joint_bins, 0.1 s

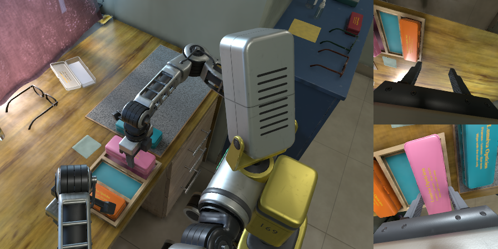R joints 97 13 -91 101 -83 89 -91, 372 19 65, 0 0 -100, -1 -100 0, 59. L joints 133 71 -110 122 -79 91 49, 384 291 172, 26 0 -97, 2 100 0, 67. Torso joints 235. Base. Camera 39 485 961, 23 -58 -78, -88 -47 10

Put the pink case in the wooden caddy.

126 128 126 129 125 126 129 114 128 128 128 128 128 128 128 156 128 128 128 128
